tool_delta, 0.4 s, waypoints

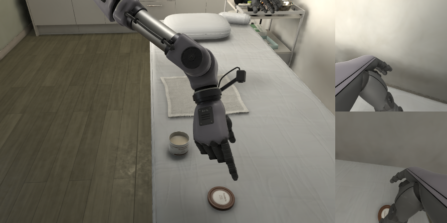R 146 454 444, 42 91 -6, -23 4 -97, 71, tips 15 -12 123, 26 104 124, 5 44 74, -11 40 66, -27 38 60. L 370 282 1039, 36 66 -66, -87 -2 -49, 96, tips 15 12 123, 26 -105 124, 5 -106 125, -16 -106 122, -40 -102 103. Base. Camera 603, 0 59 81, 100 0 0

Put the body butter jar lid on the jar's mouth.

R475513512498496497501t500500500i500500500m500500500r500500500l500500500 L500500500 B500500500
